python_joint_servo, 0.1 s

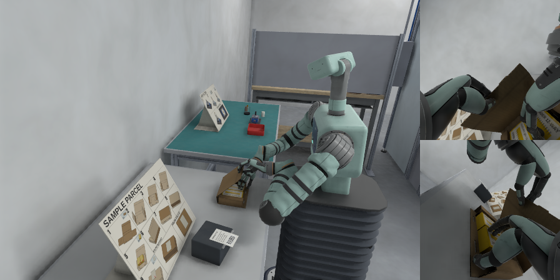R joints 27 39 -53 121 43 -46 18, 367 -1 27, 24 31 -92, 39 84 38, 56, tips 15 8 104, 18 77 105, 3 77 104. L joints 42 31 -80 134 5 -133 128, 380 51 132, 72 0 -70, -70 0 -72, 0, tips 13 -43 101, 15 -51 104, 2 -52 104. Torso joints 289. Base. Camera 261 1252 787, 20 -90 -38, -97 -23 2
right.servo_j([0.465, 0.673, -0.918, 2.106, 0.747, -0.800, 0.315])
right.gripper.move(0.056)
right.move_thumb(0.015, 0.008, 0.104)
right.move_index(0.018, 0.077, 0.105)
right.move_middle(0.003, 0.077, 0.104)
left.servo_j([0.731, 0.536, -1.398, 2.340, 0.080, -2.314, 2.238])
left.gripper.move(0.000)
left.move_thumb(0.013, -0.043, 0.101)
left.move_index(0.015, -0.051, 0.104)
left.move_middle(0.002, -0.052, 0.104)
torso.move(0.289)
base.move(0.000, 0.000, 0.000)

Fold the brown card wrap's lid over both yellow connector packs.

right.servo_j([0.468, 0.672, -0.929, 2.085, 0.750, -0.800, 0.307])
right.gripper.move(0.064)
right.move_thumb(0.010, -0.006, 0.103)
right.move_index(0.018, 0.075, 0.105)
right.move_middle(0.003, 0.069, 0.105)
left.servo_j([0.721, 0.536, -1.441, 2.332, 0.018, -2.325, 2.257])
left.move_thumb(0.017, -0.066, 0.085)
left.move_index(0.016, -0.029, 0.093)
left.move_middle(0.003, -0.041, 0.099)
